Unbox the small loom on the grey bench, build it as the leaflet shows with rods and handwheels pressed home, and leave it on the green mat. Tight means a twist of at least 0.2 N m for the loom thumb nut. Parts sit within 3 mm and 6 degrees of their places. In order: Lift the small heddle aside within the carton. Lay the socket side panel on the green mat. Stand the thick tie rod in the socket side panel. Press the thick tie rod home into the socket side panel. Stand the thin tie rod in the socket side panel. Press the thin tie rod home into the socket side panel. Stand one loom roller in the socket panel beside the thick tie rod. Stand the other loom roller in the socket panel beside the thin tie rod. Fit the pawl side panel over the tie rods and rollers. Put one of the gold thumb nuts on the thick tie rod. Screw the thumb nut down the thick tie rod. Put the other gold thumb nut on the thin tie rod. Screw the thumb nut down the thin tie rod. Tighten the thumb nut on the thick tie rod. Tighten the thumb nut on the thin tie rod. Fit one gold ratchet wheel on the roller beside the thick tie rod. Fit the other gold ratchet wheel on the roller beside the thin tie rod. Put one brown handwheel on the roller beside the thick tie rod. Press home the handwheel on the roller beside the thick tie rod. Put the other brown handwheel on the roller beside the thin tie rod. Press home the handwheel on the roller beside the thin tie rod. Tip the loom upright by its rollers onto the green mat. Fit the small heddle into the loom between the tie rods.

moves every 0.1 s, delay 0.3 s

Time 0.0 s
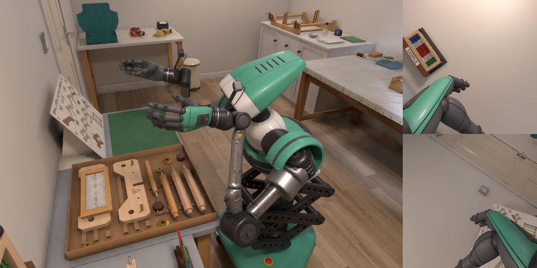C533 R430593516426483435436488576096t515488623i521606624m504606625r487607622l472604602e483673579 L472586427413485547545514588096t515512623i521394624m504394625r487393622l472396602e527676393

hold
R501496500e498502494 L501497501e498500505
R503490501e496505481 L503490501e496498515
R504482502500500501500e498504472 L504482501500500501500e498493523
R504475502e502498470 L504475501e501487525
R503471501499500501500e503491469 L503471501e503482526
R502469500e504486468 L502469500e502478525
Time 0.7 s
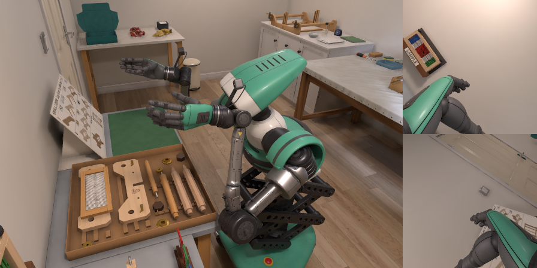C533 R430589516427482434436488575096t515488623i521606624m504606625r487607622l472604602e482674572 L472582427413484547545514588096t515512623i521394624m504394625r487393622l472396602e526674398

R500474499e507486474 L501474500500500500500e506481521
R500478499e510485481 L500478500e509483517
R500479500e511486484 L500479500e510483516
R500478500e511484483 L500478500e509482516
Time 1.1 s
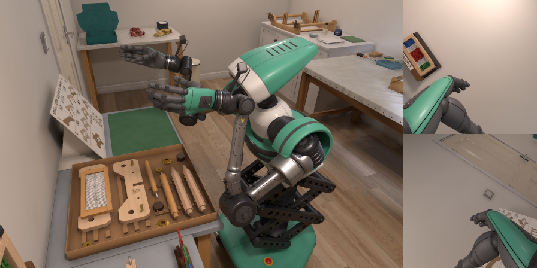C533 R431577517427481435436488576096t515488623i521606624m504606625r487607622l472604602e483669560 L473570428413484547545514588096t515512623i521394624m504394625r487393622l472396602e527665407

R500477500e511483481 L500477499e508481517
R500478499e512483482 L499478499e508481516
R499478499e512483482 L499478499e508480516
R499480499e512483482 L499479500e508481516
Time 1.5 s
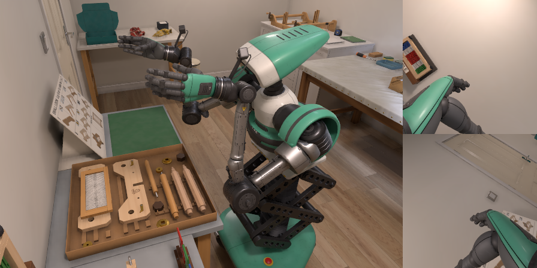C533 R431568517427481435436488576096t515488623i521606624m504606625r487607622l472604602e488662553 L473561427413484547545515588096t515512623i521394624m504394625r487393622l472396602e530658414

R499481500e512483481 L499481500e508482516
R499482500e513484479 L498482499e507482517
R498483499501500499500e514484476 L498483499e507482519
R498487498e517486476 L498487499501499499500e509485521
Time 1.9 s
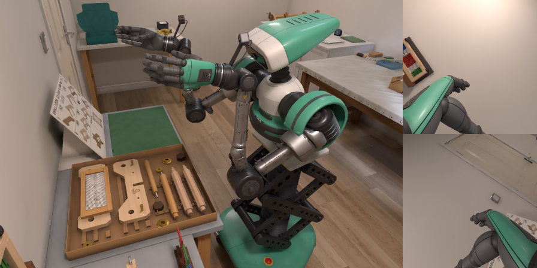C533 R431559517427481435436488576096t515488623i521606624m504606625r487607622l472604602e493655546 L473553427413484547545515588096t515512623i521394624m504394625r487393622l472396602e534650420

R498493499e515492475 L498494499e506492520
Re509499481 L498499499e502498515
R498502499 Le498501507
hold
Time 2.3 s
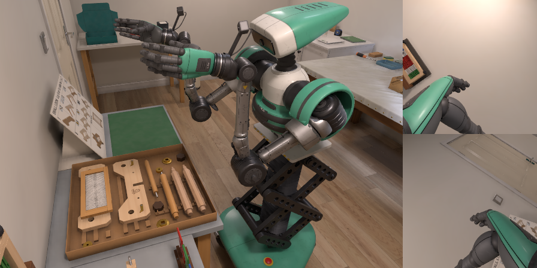C533 R430554516427482434436487575096t515488623i521606624m504606625r487607622l472604602e499649536 L472547427413484546545513588096t515512623i521394624m504394625r487393622l472396602e537644428

hold
hold
B502499499
B509496496
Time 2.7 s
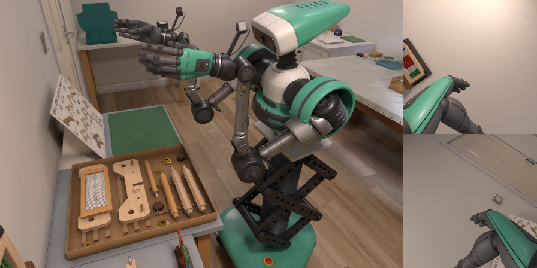C533 R429555516427483434436488575096t515488623i521606624m504606625r487607622l472604602e499650534 L471548427413485546545513588096t515512623i521394624m504394625r487393622l472396602e536644430

B518491492
B527486489
B532483487
B534482486
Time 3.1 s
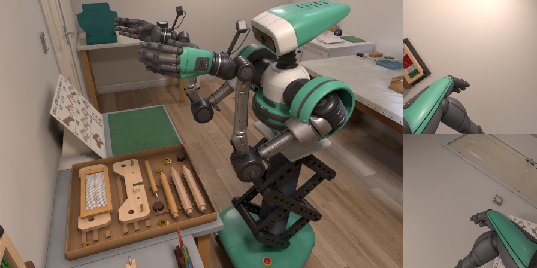C533 R428554518426482435436487576096t515488623i521606624m504606625r487607622l472604602e496650535 L469547428413484547545513588096t515512623i521394624m504394625r487393622l472396602e532644431

B531484487
B525487489
B517491492
hold
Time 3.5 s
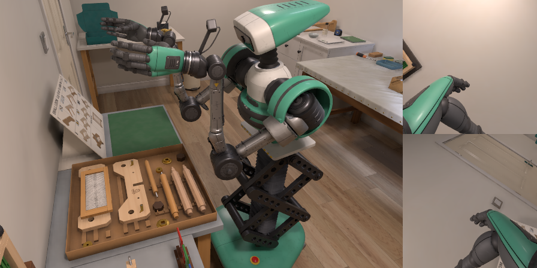C533 R411555526423483438439488578096t515488623i521606624m504606625r487607622l472604602e483650540 L449548435415485550549513586096t515512623i521394624m504394625r487393622l472396602e515644434

hold
hold
hold
hold
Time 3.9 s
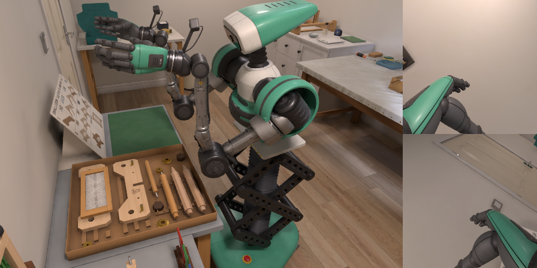C533 R407555529423483439440488579096t515488623i521606624m504606625r487607622l472604602e479650542 L443548437416485552550513586096t515512623i521394624m504394625r487393622l472396602e509644436

hold
hold
hold
hold
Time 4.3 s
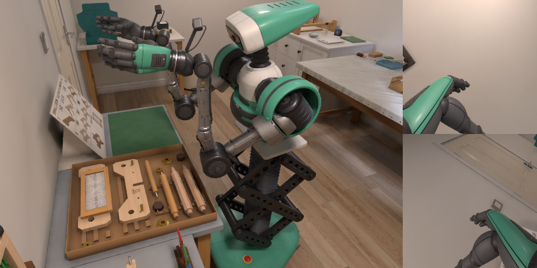C533 R408555528423483439440488579096t515488623i521606624m504606625r487607622l472604602e479650542 L444548437416485552550513586096t515512623i521394624m504394625r487393622l472396602e509644436

Lt500501500i500498500
Lt500507497i500492496m500495498r500498499
Lt498514492i500486492m500487492r500491495l500495497
R500500500 L500500500t500519488i500481487m500484489r500488492l499491494
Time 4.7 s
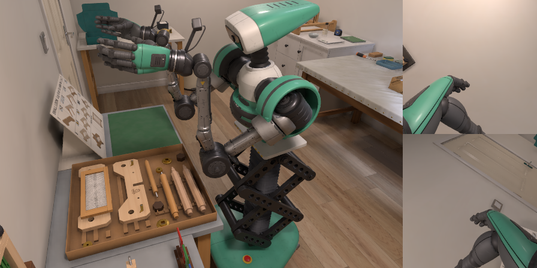C533 R408554528423483439440488579096t515488623i521606624m504606625r487607622l472604602e479650542 L444548437416484552550513586096t515512623i521394624m504394625r487393622l472396602e509644436

Lt500517488i500482486m500485489r500481486l498484486
Lt501510490i500489490l498484485
Li500494494m500492494r500490492
Lt500501498
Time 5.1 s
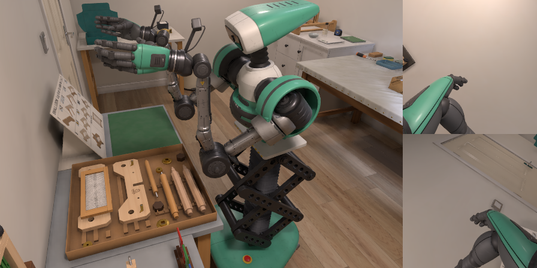C533 R408555528423483439440488579096t515488623i521606624m504606625r487607622l472604602e479650542 L444548437416484552550513586096t515532612i521376613m504377614r487379613l471387596e509644436

Ll499497497
R501504500502499500500t500501500i500499500r500497500l500498501e502503508 L498505500498500499500t500497504i500502502m500502501r500504503l501502502e503502493
R502512499505498500500t500512503i500494502m500496500e505507524 L494515501496501496500t500493505i500506504m500505502e508506481
R502520498510497500500t500501501i500499501m500498500l500499500e510511534 L490525501492502493500t500499501i500503502m500503502r500502502l500501501e514509467
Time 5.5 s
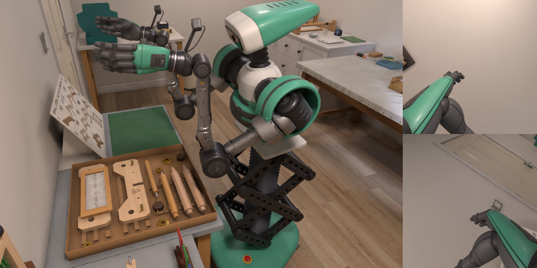C533 R408555528423483439440488579096t515488623i521606624m504606625r487607622l472604602e479650542 L444548437416485552550513586096t515536607i521370607m504369609r487370605l470376585e509644436

R502524497513495500500t500502500i500496500m500495500r500497500l500499501e513513534 L486532502489503490500t500497503i500505504m500504504r500504504l501502503e518506456
R502527497516494499500t500502500i500497500m500495500r500495500 L484536502486504488500t500493506i500509508m500509508r500509508l502507507e521501448
R503529496517493499500t500504500m500495500r500495500 L483540501485504487500t500491507i500502502m500501501r500505504l501504505e521498453
R504529496518493499500t500505500i500497499m500495500r500495500l500495503 L483540501485504487500t500488506i500506503m500504501r500505503l501504504e517498467
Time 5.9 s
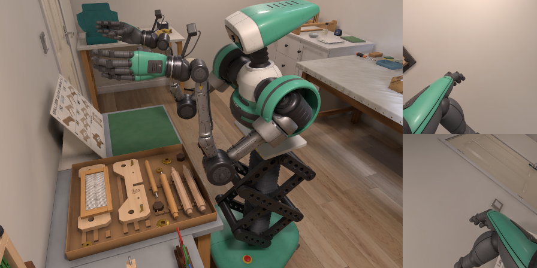C533 R408562527425490434437478575094t515493624i521601626m504603625r488603622l472602603e482654553 L440557437416497554553517583096t515532610i521375611m504374612r487374609l470378587e514647424

R503530497518493499500t500504500m500495500r500495500l500497501 L483540502485504486500t500502498i500505503m500504503r500505503
R502530497518493500500t500505501i500500499m500498500r500497500l500497502 L482540502485504486500t500501500i500504503m500511508r500505504l500504504
R502529497518493500500t500520501i500498501m500494500r500498500l500497502 L482540502484504486500t500496503i500503503r500505503l500505504
R503529496518493499500t500501500i500501499m500498500 L482540502484504487500t500494503i500505503m500505503r500504503l500505504
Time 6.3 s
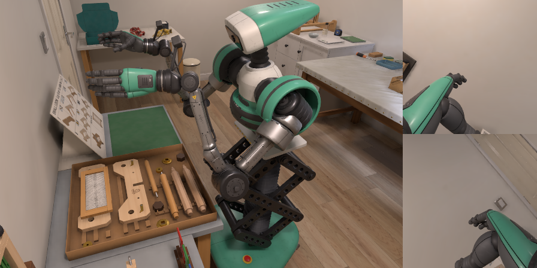C533 R410575525432509427430463561081t515499625i521594627m504596625r488596622l472598606e490658566 L434575438421523557561523576096t515521617i521383617m504380616r487382615l472384593e521646410

R503529496518493499500t500504500i500498500m500498500 L482539502485504487500t500498501i500505503m500502501l500504503
R503530495518493499500t501517498i500489500m500494500 L482540502485504487500t500499501r500502501
R502530496518493500500t500494499i500500499m500501500 L481540503485504487500t500499501
R502529496518493499500 L481540503485504487500t500496501i500503501m500501501
